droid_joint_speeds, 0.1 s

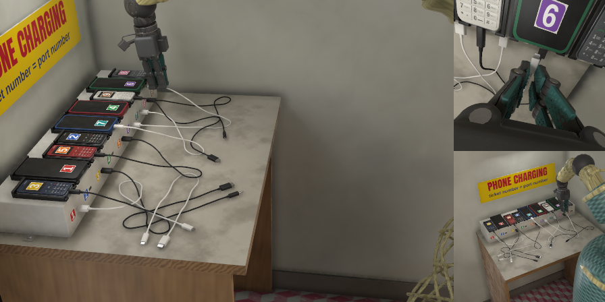R joints 122 18 -23 69 11 -59 -15, 818 -613 108, -10 2 -99, -32 -95 1, 11. Torso joints 637. Base. Camera 825 929 802, -11 -85 -52, -99 15 -4

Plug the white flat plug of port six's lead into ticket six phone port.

[-0.06, 0.01, 0.02, -0.12, 0.00, -0.06, 0.02, 1.00, 0.000, 0.000, 0.000, 0.00]
